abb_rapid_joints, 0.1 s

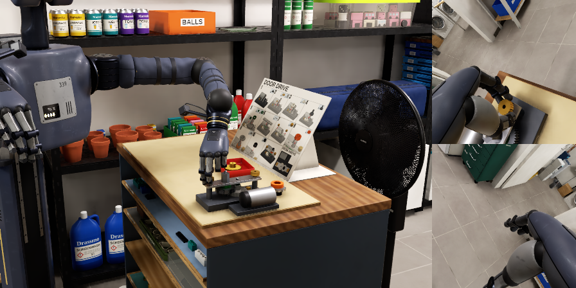R joints 3 114 15 121 97 -62 39, 454 -353 306, 0 0 -100, 100 0 0, 96, tips 15 -12 123, 21 106 124, 4 106 125, -13 107 122, -28 104 102. L joints 86 58 -95 106 99 -48 -23, 512 181 94, 1 1 -100, -42 91 0, 18, tips 16 -30 124, 24 -62 125, 6 -64 125, -10 -41 57, -22 -41 51. Torso joints 662. Base. Camera 1283 -883 590, -55 78 -29, 82 58 0
T_ROB_R: MoveAbsJ [2.9,113.6,14.6,120.6,97.0,-61.9,38.9], vmax, fine, tool0;
T_ROB_R: g_MoveTo 96.0;
T_ROB_R: Set_thumb [14.9,-12.0,123.1];
T_ROB_R: Set_index [21.1,105.6,124.2];
T_ROB_R: Set_middle [3.9,106.3,125.3];
T_ROB_R: Set_ring [-12.5,106.7,121.6];
T_ROB_R: Set_little [-28.2,104.4,102.2];
T_ROB_L: MoveAbsJ [86.2,58.4,-94.5,106.0,99.2,-48.2,-23.2], vmax, fine, tool0;
T_ROB_L: g_MoveTo 18.2;
T_ROB_L: Set_thumb [15.9,-29.9,123.8];
T_ROB_L: Set_index [23.9,-62.0,125.4];
T_ROB_L: Set_middle [6.4,-64.3,124.9];
T_ROB_L: Set_ring [-9.8,-41.4,56.6];
T_ROB_L: Set_little [-21.7,-41.2,51.0];
Set_torso [661.9];
Set_base [0.0,0.0,0.0];

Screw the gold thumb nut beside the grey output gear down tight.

T_ROB_R: MoveAbsJ [2.7,113.7,14.7,120.5,97.0,-61.8,38.9], vmax, fine, tool0;
T_ROB_L: MoveAbsJ [84.7,53.8,-91.9,95.8,115.5,-59.3,-54.0], vmax, fine, tool0;
T_ROB_L: g_MoveTo 3.2;
T_ROB_L: Set_thumb [16.3,-40.2,121.2];
T_ROB_L: Set_index [23.2,-55.5,123.5];
T_ROB_L: Set_middle [6.4,-59.2,123.2];
T_ROB_L: Set_ring [-9.8,-43.4,55.6];
T_ROB_L: Set_little [-21.0,-40.4,51.4];
Set_base [0.1,-0.1,0.0];
